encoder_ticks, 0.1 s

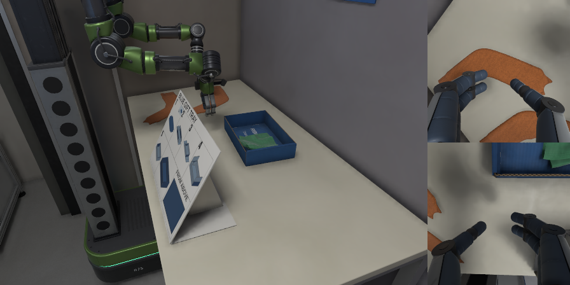R joints 8 -2 86 44 -91 78, 440 -185 116, 2 8 -100, 3 -100 -8, 40, tips 0 -29 145, 12 28 146, -12 28 147. L joints -9 7 80 29 -94 48, 529 102 135, 33 -2 -94, -68 -70 -23, 37, tips 0 27 145, 12 -26 147, -12 -27 147. Torso joints 842. Base. Camera 156 -1223 625, 24 81 -53, 95 -30 -4
2143,2022,3028,2549,1007,2932,40,0,-29,145,12,28,146,-12,28,147,1948,2133,2956,2378,979,2594,37,0,27,145,12,-26,147,-12,-27,147,842,0,0,2048

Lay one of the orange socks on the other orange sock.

2095,2024,3038,2540,1012,2956,40,0,-29,145,12,28,146,-12,28,147,1961,2157,2934,2304,916,2460,37,0,28,145,12,-27,147,-12,-27,147,842,0,0,2048
